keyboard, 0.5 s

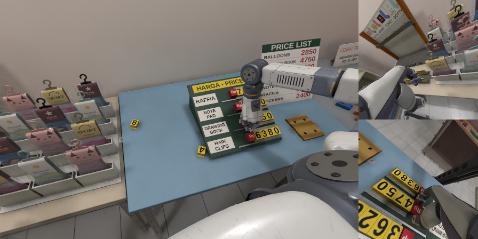R 275 558 474, -9 94 33, 27 35 -90, 28, tips 15 26 124, 23 69 125, 6 69 125, -10 42 56, -22 41 51. L -549 430 85, -1 100 0, 71 0 -70, 37, tips 15 -20 124, 24 -73 125, 6 -73 125, -10 -41 66, -21 -39 59. Base. Head -31 49. Camera 637, 0 76 65, 100 0 0

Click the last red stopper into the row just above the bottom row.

R> a4 f13 w5 x15
